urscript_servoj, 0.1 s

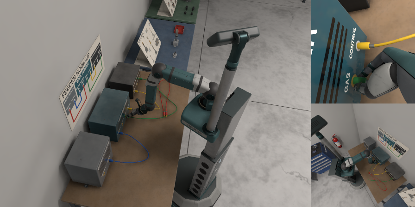R joints -23 72 105 -37 120, 567 237 908, 48 77 -43, 34 -61 -72, 2, tips 13 36 124, 15 61 127, 7 45 62. Torso joints 872. Base. Camera -339 1058 2438, 41 -52 -75, -76 -64 4
servoj([-0.3991, 1.2643, 1.8284, -0.6371, 2.0881])
rq_move(251)
set_thumb([0.013, 0.036, 0.124])
set_index([0.015, 0.061, 0.127])
set_middle([0.007, 0.045, 0.062])
set_torso([0.872])
set_base([0.000, 0.000, 0.0000])

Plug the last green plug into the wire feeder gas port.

servoj([-0.4000, 1.2633, 1.8276, -0.6421, 2.0891])
rq_move(255)
set_thumb([0.015, 0.045, 0.121])
set_index([0.017, 0.050, 0.123])
set_base([0.000, 0.000, -0.0002])
